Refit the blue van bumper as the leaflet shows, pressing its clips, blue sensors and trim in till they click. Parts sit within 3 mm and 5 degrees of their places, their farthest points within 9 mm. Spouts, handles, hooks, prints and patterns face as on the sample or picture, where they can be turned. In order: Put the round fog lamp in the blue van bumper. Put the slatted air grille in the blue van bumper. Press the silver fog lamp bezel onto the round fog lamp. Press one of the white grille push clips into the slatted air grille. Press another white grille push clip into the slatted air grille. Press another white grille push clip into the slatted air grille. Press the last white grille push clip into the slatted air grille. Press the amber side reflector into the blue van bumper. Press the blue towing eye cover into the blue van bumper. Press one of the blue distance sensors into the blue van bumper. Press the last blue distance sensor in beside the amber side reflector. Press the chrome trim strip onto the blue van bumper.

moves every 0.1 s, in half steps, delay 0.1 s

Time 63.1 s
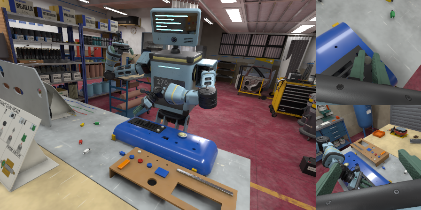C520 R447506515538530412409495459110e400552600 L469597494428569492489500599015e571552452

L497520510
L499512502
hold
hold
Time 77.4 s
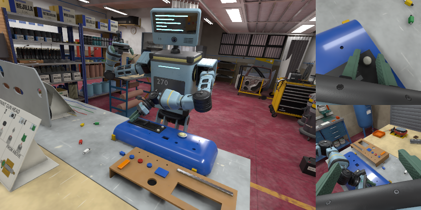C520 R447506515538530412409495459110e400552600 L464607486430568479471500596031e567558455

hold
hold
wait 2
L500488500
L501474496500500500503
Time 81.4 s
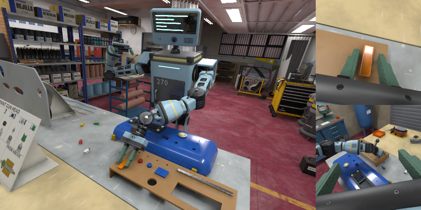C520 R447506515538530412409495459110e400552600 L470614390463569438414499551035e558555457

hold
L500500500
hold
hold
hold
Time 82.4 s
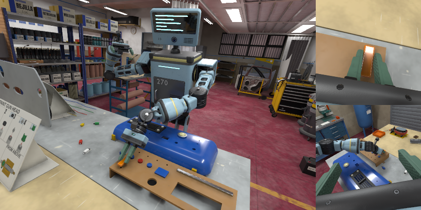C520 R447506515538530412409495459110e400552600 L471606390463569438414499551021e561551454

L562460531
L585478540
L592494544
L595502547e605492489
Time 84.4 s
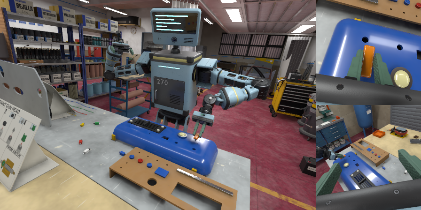C520 R447506515538530412409495459110e400552600 L560600435462569439414499551021e654537478

L508520502
L500512500
L500504500
hold
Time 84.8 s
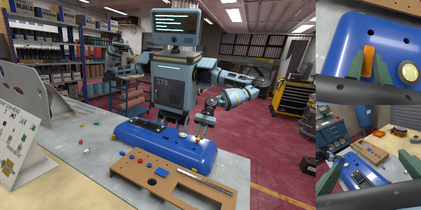C520 R447506515538530412409495459110e400552600 L562604436462570439414499551021e655537479

hold
L500506500
L501512498
L499516498500498500500
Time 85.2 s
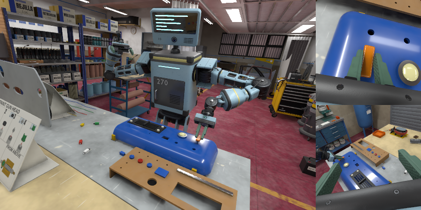C520 R447506515538530412409495459110e400552600 L563604436463570439414499551021e655537479

L501516498
L500518500
L500520500
L500514500
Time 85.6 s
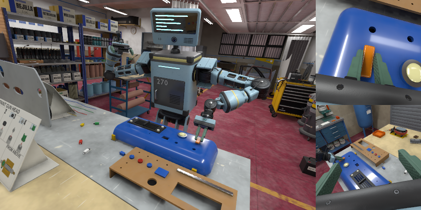C520 R447506515538530412409495459110e400552600 L562608436463570438414499550021e654539478

hold
hold
hold
L501516502502500499500
L503522503505500497500
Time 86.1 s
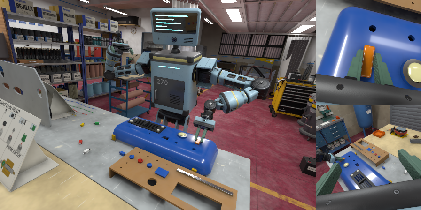C520 R447506515538530412409495459110e400552600 L562608436463569438414499550021e654539478

L503524503
L501524502505500497500
L501520502
L501514502504500499500
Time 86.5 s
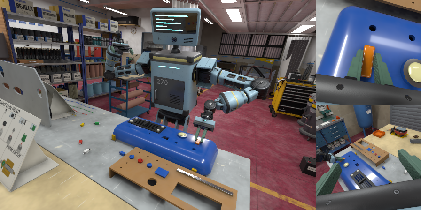C520 R447506515538530413409495459110e400552600 L563609436463569438414499550021e654539478

L502510501
L500508500502500499500
hold
hold
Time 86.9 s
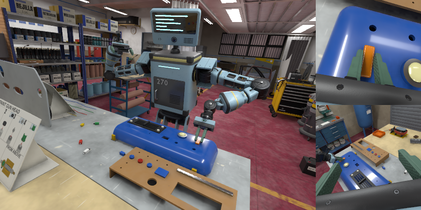C520 R447506515538530412409495459110e400552600 L563609436463569438414499550021e654539478

hold
L500504500
L500502500
L500498500500500500500
L500496500
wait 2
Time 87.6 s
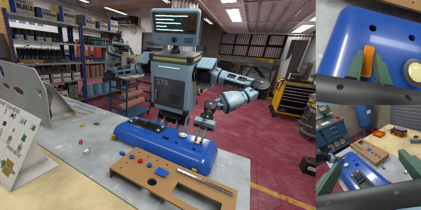C520 R447506515538530412409495459110e400552600 L563609436463569438414499550021e654539478

L501498498500500500516
L499500498
hold
hold
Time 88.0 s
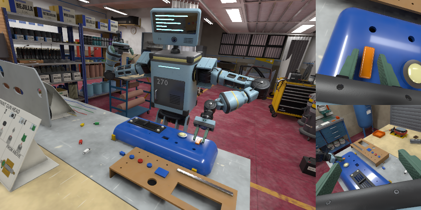C520 R447506515538530412409495459110e400552600 L562608436463569438414499550037e654539478

hold
hold
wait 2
L502490501
L498474499500500500507
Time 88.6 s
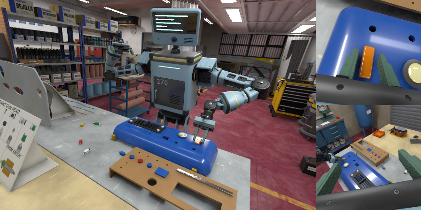C520 R447506515538530412409495459110e400552600 L562608436463569438414499550037e654539478

L487456486
L471450471500500500507
L452472450
L435498433498500499505e442516441
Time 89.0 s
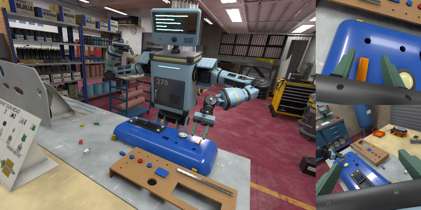C520 R447506515538530412409495459110e400552600 L558599432463569438414499551049e653538477

L429510425498500501500
L428510422498500501505
L429512425
L429512427500500500506
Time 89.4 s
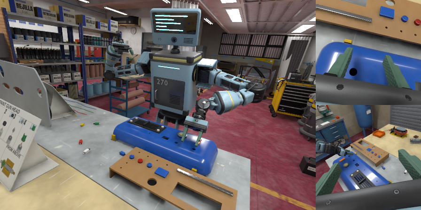C520 R447506515538530412409495459110e400552600 L543601415463568437414499551059e640542464

L429512425498500501500
L427512424498500501505
L429514425
L431512427498500499504
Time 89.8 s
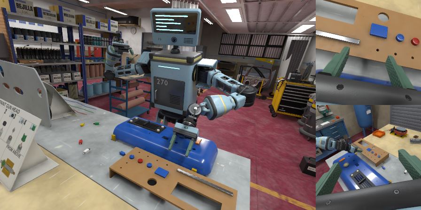C520 R447506515538530412409495459110e400552600 L527604399462568437414499551070e623546455

L435512433e419504478
L442510439499500502500
L458506455
L476506475
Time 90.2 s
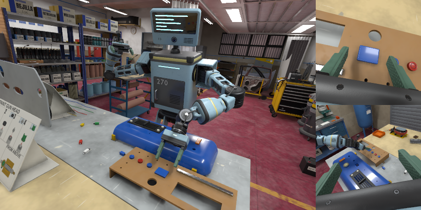C520 R447506515538530412409495459110e400552600 L514606385462567436414499551074e605547450

L491502487
hold
hold
hold
hold
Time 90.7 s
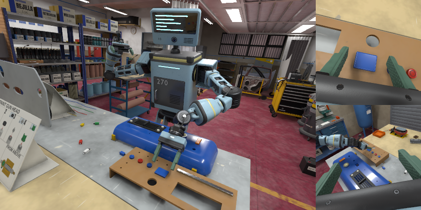C520 R447506515538530412409495459110e400552600 L512606383462567436414499551074e601548449

L499510498498502499497
L497520497498502499492
L497528497
L497528495500500500497
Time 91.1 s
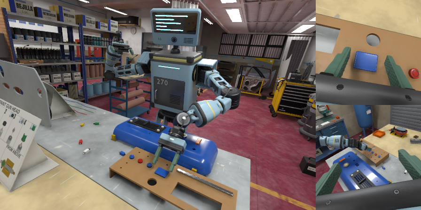C520 R447506515538530412409495459110e400552600 L511609382462567436414500551066e600549450

L497526497
L501520498
L500512500
hold
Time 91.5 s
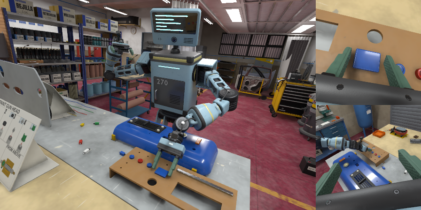C520 R447506515538530412409495459110e400552600 L511614381462567436414500551063e598552450

hold
L500498500500500500460
L500500500500500500460
L500500500500500500460
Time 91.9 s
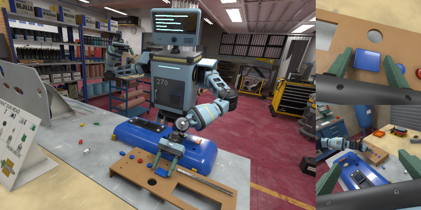C520 R447506515538530412409495459110e400552600 L511614381462567436414500551054e598552450

L500500500500500500460
L500500500500500500490
L500500500500500500490
L500500500500500500490
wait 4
L500488500
L500472500
L499448502
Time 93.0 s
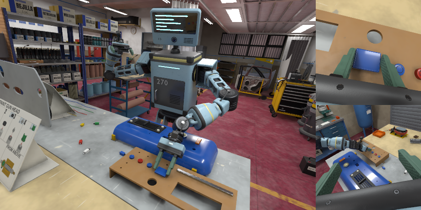C520 R447506515538530412409495459110e400552600 L511612381462567436414500551049e598552450

L501436511
L505446543
L510468579
L512488601
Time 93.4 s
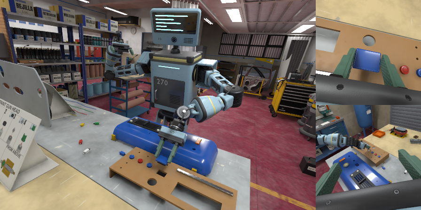C520 R447506515538530412409495459110e400552600 L512601388462567436414500551049e603546449

L512496607
L512502607
L512502607
L512502609e517506507
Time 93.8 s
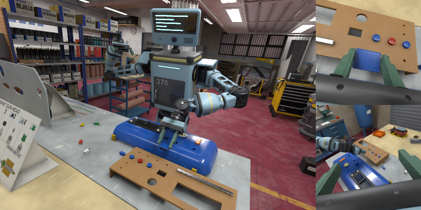C520 R447506515538530413409495459110e400552600 L515600411462566436414500552049e611547451

L512502607e509506505
L511504603
L511506596
L507508574
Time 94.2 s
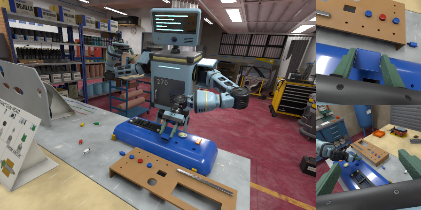C520 R447506515538530413409495459110e400552600 L518600433461567436414500551049e614549453

L505514549
L501520525500502500500
L501522511
L499514502
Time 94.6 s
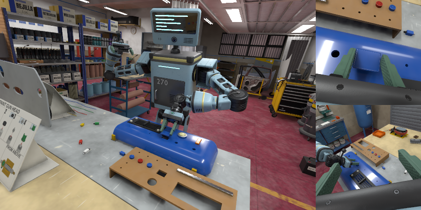C520 R447506515538530412409495459110e400552600 L519604443461567436415500552049e613553453

L500504500
hold
hold
L498506499
L498510499500498500500
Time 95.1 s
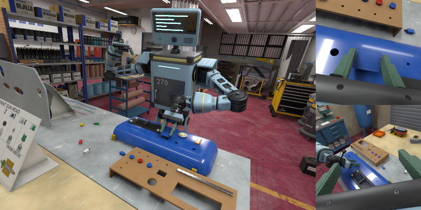C520 R447506515538530412409495459110e400552600 L519604443461566436415500552049e613554454

L498512499
L500514500
L500516500
L500516500
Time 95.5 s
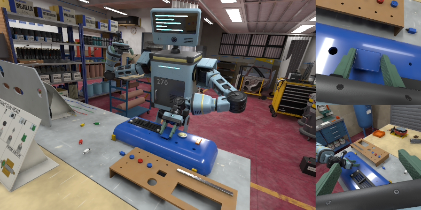C520 R447506515538530412409495459110e400552600 L518607442462567436414500551049e612555454

L500512500
hold
hold
hold
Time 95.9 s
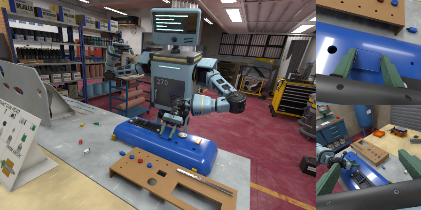C520 R447506515538530412409495459110e400552600 L518608442461566435414500551049e612556454

L501516502505500497500
L501522502505500495500
L503528505507500496500
L503532505507500496500
L503532505
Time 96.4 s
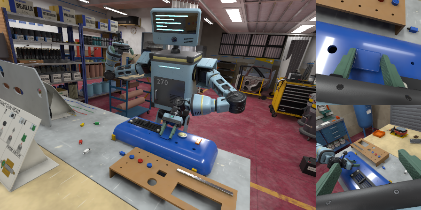C520 R447506515538530412409495459110e400552600 L518608442462566436414500551049e612556454

hold
L501524504
L501516502505500497500
L501512502502500499500
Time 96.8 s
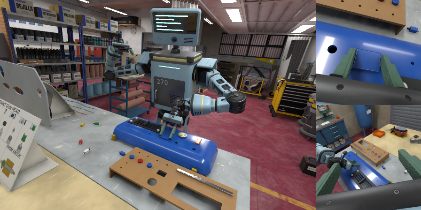C520 R447507515538530413409495459110e400552600 L518608442462566436414500551049e612556454

L499510502
L499508502
hold
hold
L499504502
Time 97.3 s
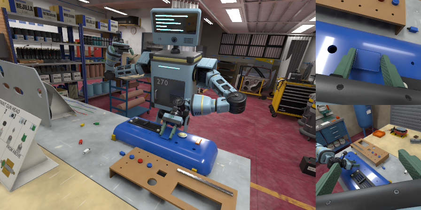C520 R447506515538530412409495459110e400552600 L518608442462566436414500551049e612556454

L500502500500500500500
L500500500
L500498500
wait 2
L500498500500500500516
L500500500
hold
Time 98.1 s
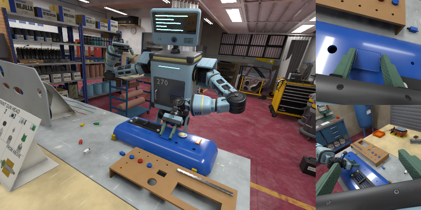C520 R447506515538530412409495459110e400552600 L518608442462566436414500551056e612556454

hold
hold
hold
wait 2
L500490500
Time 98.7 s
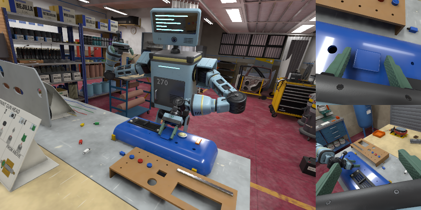C520 R447506515538530412409495459110e400552600 L518608442462566436414500551065e612556454

L497474497500500500496
L484456483500502500500
L465452468500504500497
L442476447500508500500e465476484
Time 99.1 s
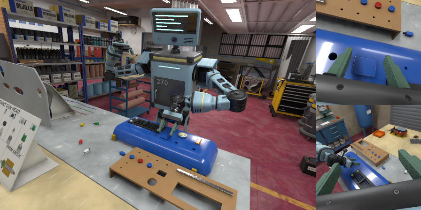C520 R447506515538530412409495459110e400552600 L515600439461566436415500552058e610552452

L427504433498512501500
L421516425498512501500
L421516425499512502495
L419516424499512502500
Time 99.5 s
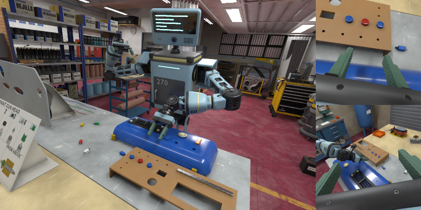C520 R447506515538530412409495459110e400552600 L501602426456566439419500558053e602551450

L420518427499512502497
L426518430498512501500
L434516437498512501500
L450512453
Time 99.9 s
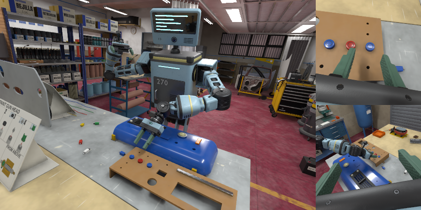C520 R447506515538530412409495459110e400552600 L484605410450565442424500565050e589551449

L469506471499504502500
L487504488
L497502497
hold
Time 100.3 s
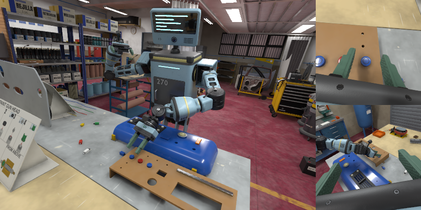C520 R447506515538530412409495459110e400552600 L478606405448564444426500567050e581552450

hold
L497510497500502500495
L495518496500502500489
L495526496
L495528495
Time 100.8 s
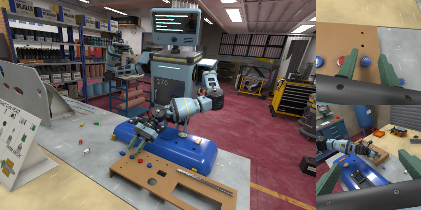C520 R447506515538530412409495459110e400552600 L477608405448564444427499568039e580553450

L497526497
L500520500
L500510500
L500504500500500500497
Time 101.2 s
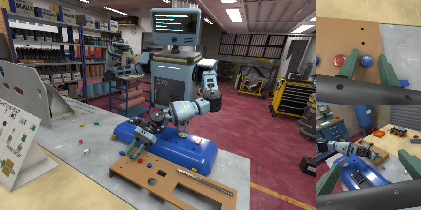C520 R447506515538530412409495459110e400552600 L477614404448564444427499568039e578556451

hold
L502500501500502500464
hold
L500500500500500500500
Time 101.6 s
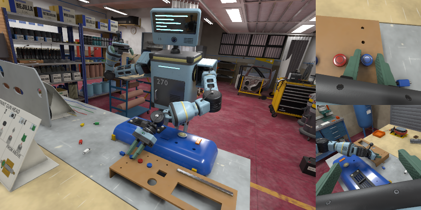C520 R447506515538530412409495459110e400552600 L477614404447564444427500568022e578556451

hold
hold
hold
L500488500
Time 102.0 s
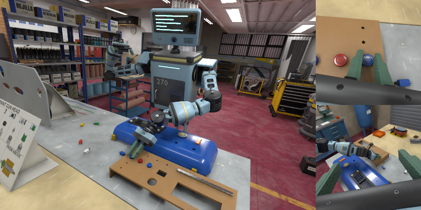C520 R447506515538530412409495459110e400552600 L477614404447564444427500568021e578556451

L500472500
L498454499
L501444502
L522440512500502500500
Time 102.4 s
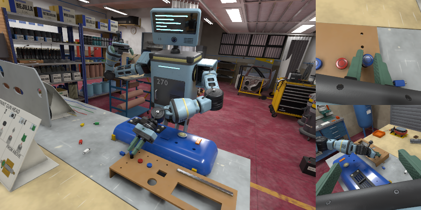C520 R447506515538530412409495459110e400552600 L477607404447564444427500568021e579553450

L548442521500506500500
L574464533500510500500
L590488543500510500500e604480499
L597500547500512500500
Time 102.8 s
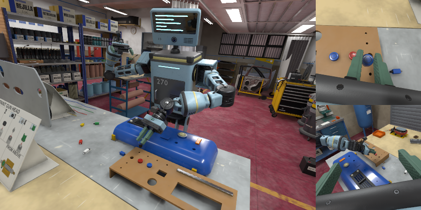C520 R447506515538530413409495459110e400552600 L492597411444564447431500572021e598545449

L597500547500512500500
L599502548502512501500
L599504548502512499500
L597502547501512498500
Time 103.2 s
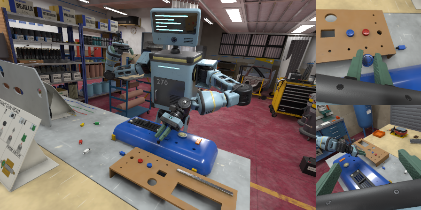C520 R447506515538530413409495459110e400552600 L513597421440564452437500578021e621543454

L589504545500510500500
L569508535500508500500
L546514523500506500500
L522520510
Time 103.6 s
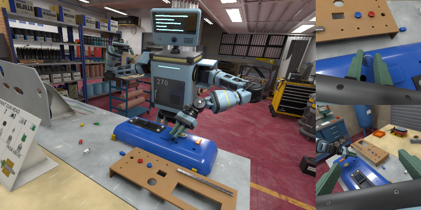C520 R447506515538530412409495459110e400552600 L528599429437564456442500582021e636541462

L510522503
L504516501
hold
hold
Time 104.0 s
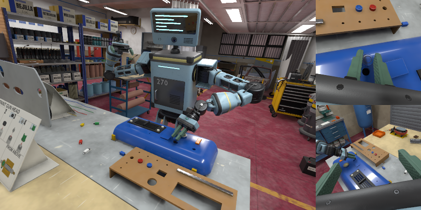C520 R447506515538530413409495459110e400552600 L529602429437564456443500582021e637542463

hold
L506500508
L512502516
L512508516
L507514512502502501500
